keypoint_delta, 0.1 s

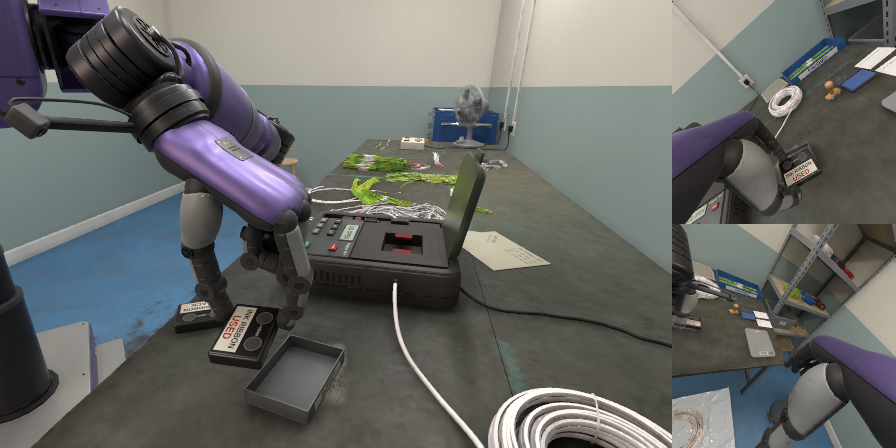R -552 71 306, 0 100 0, 54 0 -84, 168, tips 26 -19 216, 37 182 218, 7 183 219, -22 184 213, -49 181 180. L -102 273 415, 0 100 1, -98 -1 19, 37, tips 26 -37 218, 26 -123 219, 11 -78 110, -18 -73 98, -39 -73 89. Camera 379, 0 35 94, 100 -1 0

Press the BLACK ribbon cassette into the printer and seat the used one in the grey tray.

R500500500 L534501501523501515492500513t501480496i502519496m500499499r500498499l501500499
